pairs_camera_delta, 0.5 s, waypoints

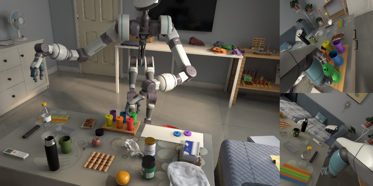R -796 -112 1685, -4 94 34, -19 33 -92, 27, tips 21 25 153, 22 90 154, 9 54 93. L -55 158 1704, -4 91 40, 90 -15 42, 52, tips 21 -19 153, 30 -91 154, 5 -90 154. Camera 967, 3 -91 -41

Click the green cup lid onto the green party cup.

R: position x=+0 y=+1 z=+0 thumb thumb_x=+0 thumb_y=+0 thumb_z=+0 index index_x=+0 index_y=+0 index_z=+0 middle middle_x=+0 middle_y=-1 middle_z=+0 | L: position x=+0 y=+5 z=+4 rotation rx=+0.1 ry=+0.1 rz=-0.1 grip=+2 thumb thumb_x=+0 thumb_y=+1 thumb_z=+0 index index_x=+0 index_y=-1 index_z=+0 middle middle_x=+0 middle_y=-1 middle_z=+0
